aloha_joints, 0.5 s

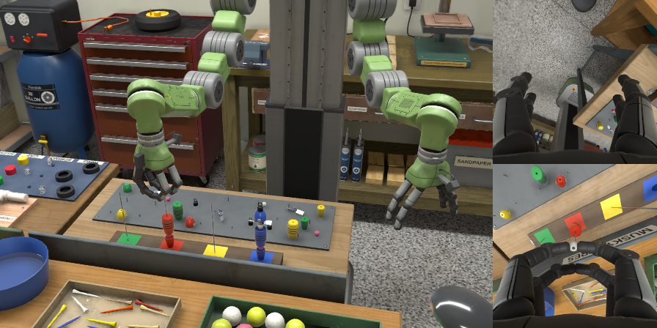R joints 6 35 21 58 117 151 44, 630 -252 188, -1 0 -100, 38 92 0, 7, tips 18 -13 131, 18 10 131, -18 6 129, -18 -6 129. L joints 20 5 63 40 127 138 -130, 538 366 162, 0 1 -100, 53 -85 -1, 126, tips 18 74 147, 18 -74 147, -18 -74 147, -18 74 147. Torso joints 825. Base. Camera 1589 222 871, -84 -22 -50, -24 97 -2
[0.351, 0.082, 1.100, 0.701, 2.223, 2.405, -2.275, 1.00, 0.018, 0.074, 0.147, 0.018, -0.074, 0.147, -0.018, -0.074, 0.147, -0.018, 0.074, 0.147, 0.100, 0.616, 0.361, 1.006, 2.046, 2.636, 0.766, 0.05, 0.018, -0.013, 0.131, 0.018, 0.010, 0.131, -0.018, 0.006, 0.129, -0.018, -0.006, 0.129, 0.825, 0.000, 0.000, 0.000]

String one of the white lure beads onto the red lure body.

[0.351, 0.083, 1.099, 0.700, 2.223, 2.405, -2.276, 1.00, 0.018, 0.074, 0.147, 0.018, -0.074, 0.147, -0.018, -0.074, 0.147, -0.018, 0.074, 0.147, 0.096, 0.633, 0.316, 1.019, 2.093, 2.584, 0.814, 0.00, 0.018, -0.006, 0.128, 0.018, 0.001, 0.126, -0.018, 0.000, 0.126, -0.018, 0.000, 0.126, 0.825, 0.000, 0.000, 0.000]
